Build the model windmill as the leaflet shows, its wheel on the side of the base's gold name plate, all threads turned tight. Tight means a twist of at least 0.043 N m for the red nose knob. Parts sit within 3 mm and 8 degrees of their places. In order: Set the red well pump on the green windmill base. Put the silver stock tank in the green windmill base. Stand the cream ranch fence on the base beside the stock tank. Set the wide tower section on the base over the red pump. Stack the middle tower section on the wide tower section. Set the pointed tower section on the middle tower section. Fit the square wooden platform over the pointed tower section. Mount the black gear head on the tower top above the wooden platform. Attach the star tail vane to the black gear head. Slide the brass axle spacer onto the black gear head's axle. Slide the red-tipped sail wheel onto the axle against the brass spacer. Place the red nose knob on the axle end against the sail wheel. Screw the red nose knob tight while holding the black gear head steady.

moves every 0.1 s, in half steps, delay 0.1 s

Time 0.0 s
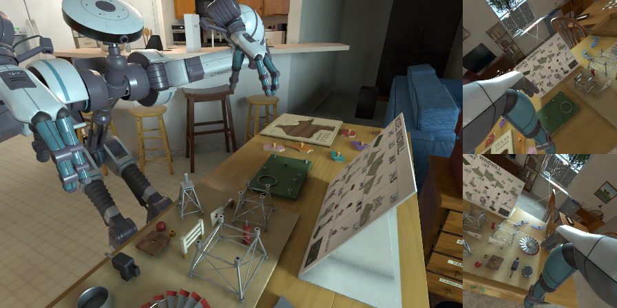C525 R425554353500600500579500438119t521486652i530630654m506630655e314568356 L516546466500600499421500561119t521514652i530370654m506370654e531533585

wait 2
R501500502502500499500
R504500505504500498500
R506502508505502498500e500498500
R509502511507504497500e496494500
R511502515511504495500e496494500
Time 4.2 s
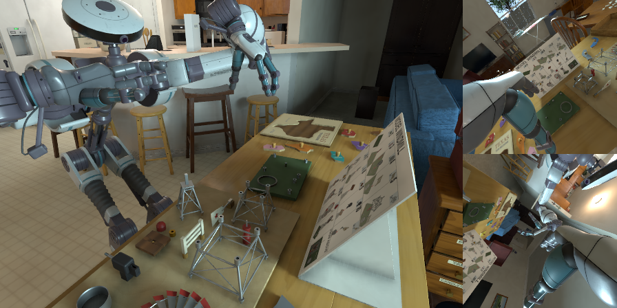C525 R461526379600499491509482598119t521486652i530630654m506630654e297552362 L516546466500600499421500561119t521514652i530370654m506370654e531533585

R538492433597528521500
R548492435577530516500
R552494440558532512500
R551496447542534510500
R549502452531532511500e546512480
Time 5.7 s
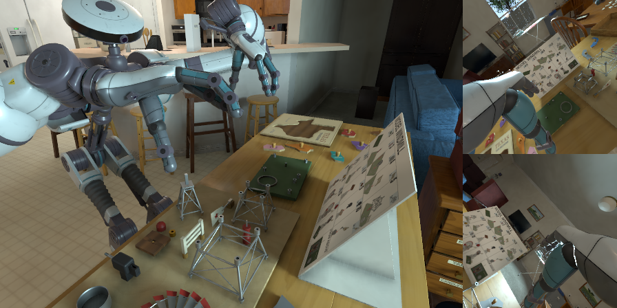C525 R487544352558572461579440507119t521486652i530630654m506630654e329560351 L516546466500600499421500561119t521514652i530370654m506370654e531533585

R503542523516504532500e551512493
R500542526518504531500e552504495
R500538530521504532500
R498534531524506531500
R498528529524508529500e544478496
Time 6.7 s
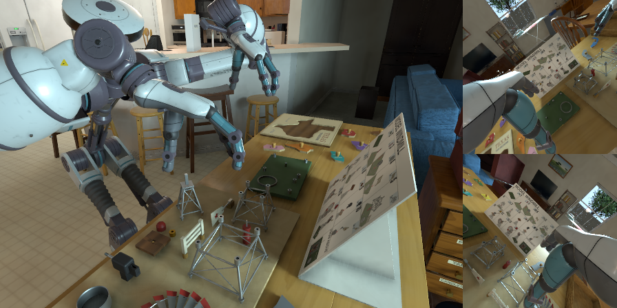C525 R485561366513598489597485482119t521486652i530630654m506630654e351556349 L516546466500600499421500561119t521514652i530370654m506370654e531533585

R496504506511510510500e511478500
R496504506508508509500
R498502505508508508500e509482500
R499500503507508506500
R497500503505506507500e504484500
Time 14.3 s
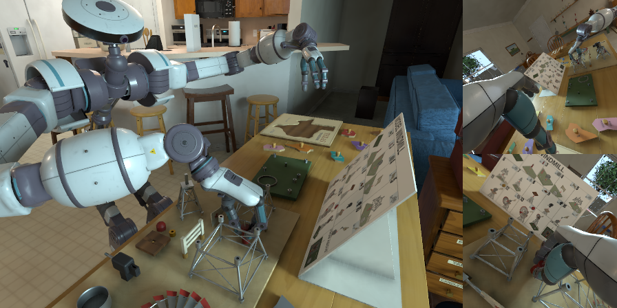C525 R507611374507600498594493468006t521541653i534568655m509569654e369570351 L581558525504596471487529595119t521514652i530370654m506370654e501550638

Ri499496499m500498499
R500490500500502500500t500506498
R498474501
R498462501m499497499
R500458500
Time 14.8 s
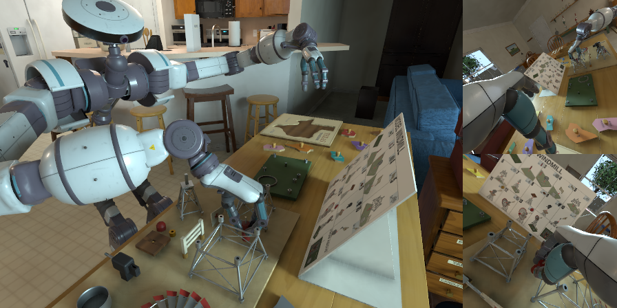C525 R507608375507600498594493467005t521543653i534568655m509569654e369569351 L582558525504596471487529595119t521514652i530370654m506370654e501550638

R500466500t501507499
R500484500
R500498500t501507498
hold
Ri499495498
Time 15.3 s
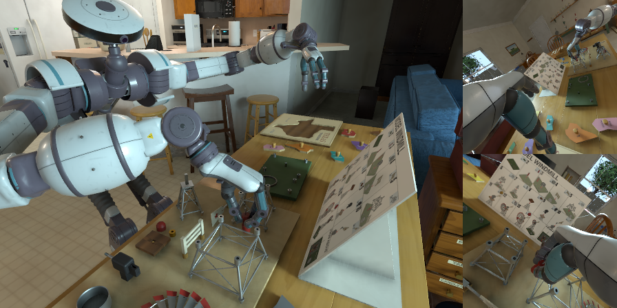C525 R507602375507600498594493467004t521544653i534568655m508569654e370566351 L581558525504596471487529595119t521514652i530370654m506370654e501550638

R500486500t501507498
R500462500
R502434504t501508498m500497499e505466498
R504408509e517454499
R512402527e534454503
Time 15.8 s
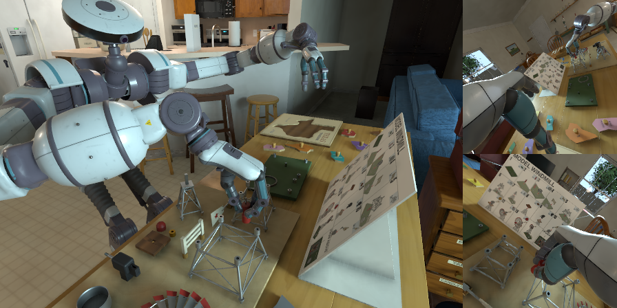C525 R507593375507600498594493467004t521543653i534567654m508569654e370563351 L581558525504596471487529595119t521514652i530370654m506370654e501550638

R524412555501498502500e552458508
R539440583e572466514
R548474605498498501500e583480520
R553506616499496503500e593494527
R554516618e592500532
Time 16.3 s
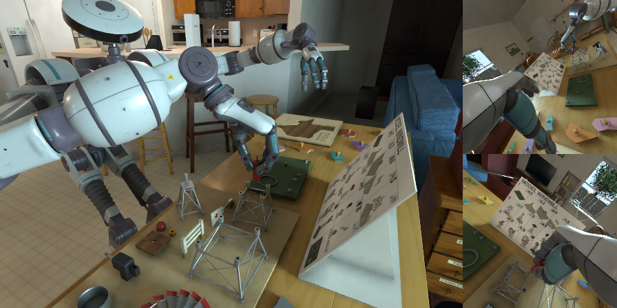C525 R516577395506600498595494468004t521544653i534567654m509569654e385554354 L581558525504596471487529595119t521514652i530370654m506370654e501550638

R554522618e595504537
R552524619500498500500e592504541
R552524619500496500500e593504547
R554524618e590504550
R553524616501498502500e594504559
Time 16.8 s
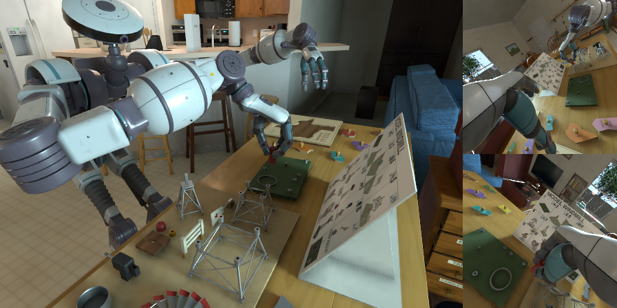C525 R530583426505600498595495471004t521544653i534567654m509569654e410554364 L581558525504596471487529595119t521514652i530370654m506370654e501550638

R553524616501498502500e591506563
R553528616500496500500e586508567
R550536614e577514567
R542544595502498499500e564520561
R531554571e544526546
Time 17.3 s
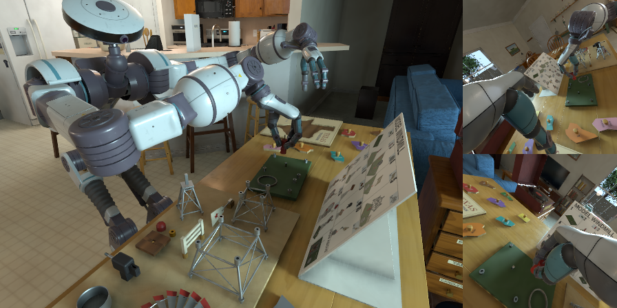C525 R544591457503600499596496473004t521544653i534567654m509569654e434556382 L582558525504596471487529595119t521514652i530370654m506370654e501550638

R521556543
R510552522
R503536507
R501518502
hold
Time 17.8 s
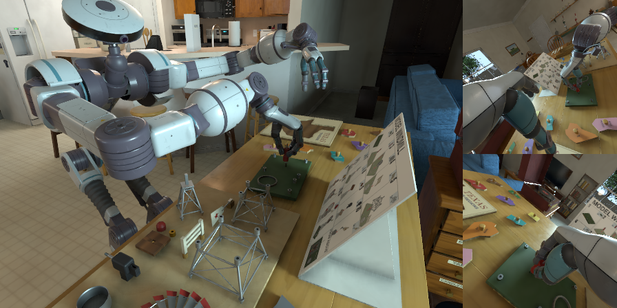C525 R548603465504600499596496473004t521544653i534567654m509569654e441562389 L582558525504596471487529595119t521514652i530370654m506370654e501550638

hold
hold
R500502500497500497500
R500506500494500496500
R501508502495500498500
R501506502
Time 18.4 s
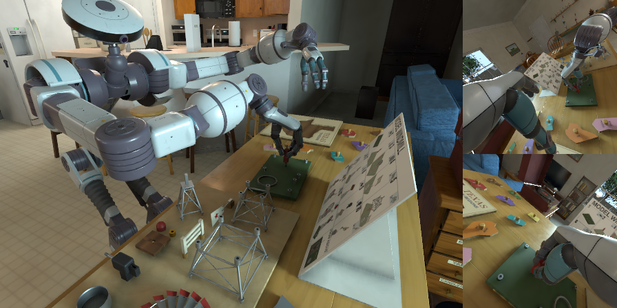C525 R548604465505600497596494473004t521544653i534567654m509569654e441563390 L581558525504596471487529595119t521514652i530370654m506370654e501550638

R500506500
R499506498
hold
R500502500
hold
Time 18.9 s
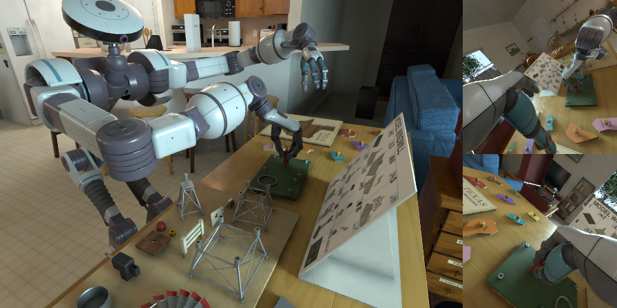C525 R548606465506600496596494473004t521544653i534567654m509569654e441564390 L581558525504596471487529595119t521514652i530370654m506370654e501550638

hold
R500506500
R500514500
R500518500
R500516500e500502500
R500510500
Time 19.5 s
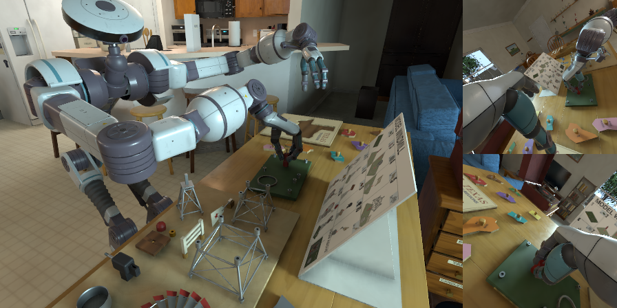C525 R548609465505600496596494473004t521544653i534567654m509569654e441565390 L581558525504596471487529595119t521514652i530370654m506370654e501550638

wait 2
Rt502508498m500496498
Rt502506499i499496499m500497499
Rt501502500i500499500m500499500
Rt500499500i500501500m500501500
hold
Rt500499500i500501500m500501500
Rt500499500i500501500m500502500
Rt500497500i500503500m500504500
Rt500493500i500511500m500509500
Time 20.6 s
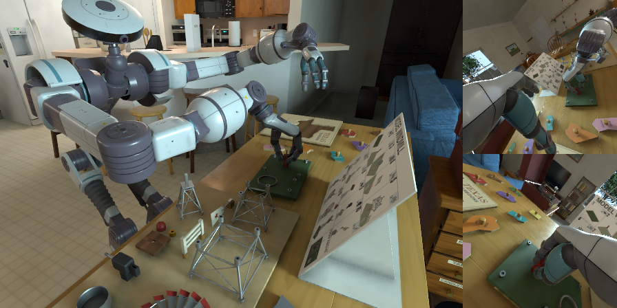C525 R548609465505600496596494473007t521542653i534569655m509570654e441565390 L581558525504596471487529595119t521514652i530370654m506370654e501550638

Rt500490500i500514500m500512500
Rt500491500i500513500m500511500
Ri500507500m500506500
Rt501499500i500502500
hold
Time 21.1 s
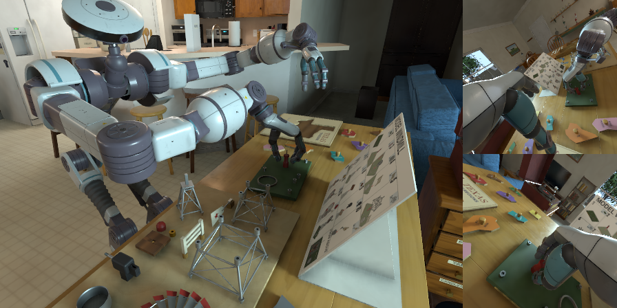C525 R548609465506600496596494473032t521531653i534584655m509584654e441565390 L581558525504596471487529595119t521514652i530370654m506370654e501550638

hold
hold
R500476500t500497500i500503500m500503500
R500448500t500493500i500507500m500507500
R497420497t500490500i500510500m500510500e504454498
R489406490t500489500i500511500m500511500e499444494
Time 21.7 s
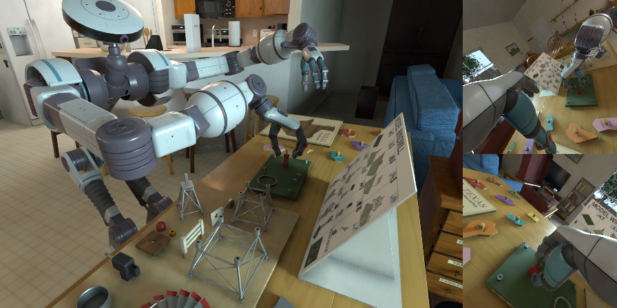C525 R548602465506600496596493473040t521528653i534589655m509589654e442563390 L582558525504596471487529595119t521514652i530370654m506370654e501550638

R475402472t500489500i500511500m500511500e481446476
R458414453t500488500i500511500m500511500e463456461
R441438430t500488500i500511500m500511500e443472444
R427462412501502502500e420488428
R418486403e408502425
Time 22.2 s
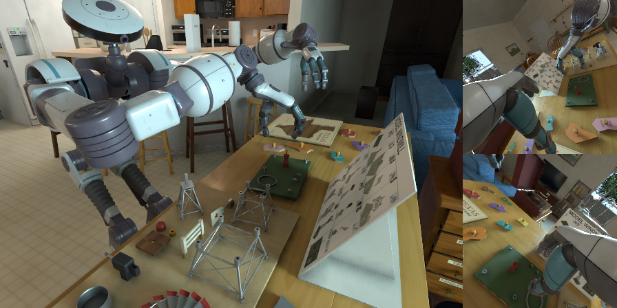C525 R538581454506600496596493473075t521510653i534606655m509606654e434551381 L581558525504596471487530595119t521514652i530370654m506370654e501550638

R415498400e401506428
R415504400502502504500e396514432
R415504402e392512438
R415504402e389506446
R415504402502500504500e382508449
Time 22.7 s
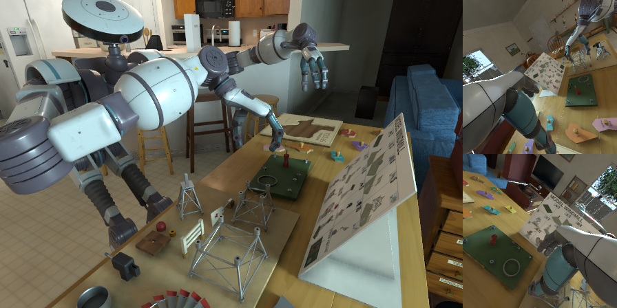C525 R516580427505600497596494472080t521508653i534608655m509608654e407553362 L582558525504596471487530595119t521514652i530370654m506370654e501550638

R415504400502502504500e378510455
R416504399502502504500e380506465
R417502401e376506471
R416502403502502504500e377508478
R416502403e378506486
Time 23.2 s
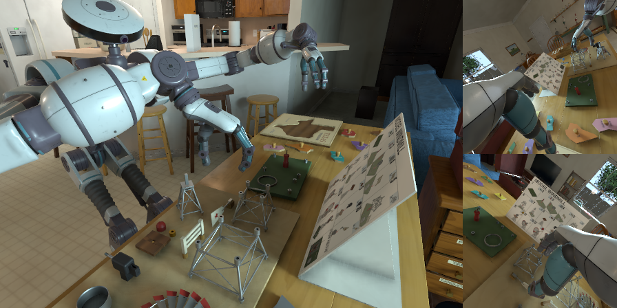C525 R493581401504600497596496471080t521508653i534608655m509608654e374555351 L581558525504596471487530595119t521514652i530370654m506370654e501550638

R415502402e375498494
R417502401501502502500
R417502401501502502500
R415504402502502504500
R417502401e394496516
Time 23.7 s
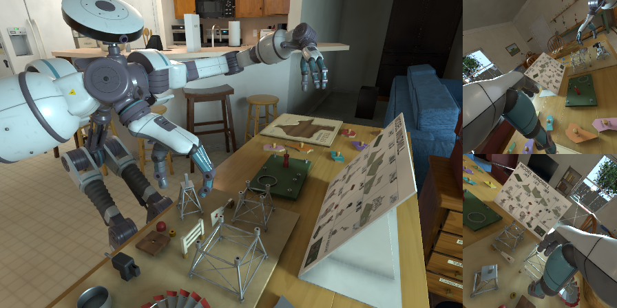C525 R470581375502600498595497470080t521508653i534608655m509608654e341556349 L581558525504596471487529595119t521514652i530370654m506370654e501550638

R418502403e398492521
R416502403501502502500e404488525
R415504402
R418512403501502502500
R427534412
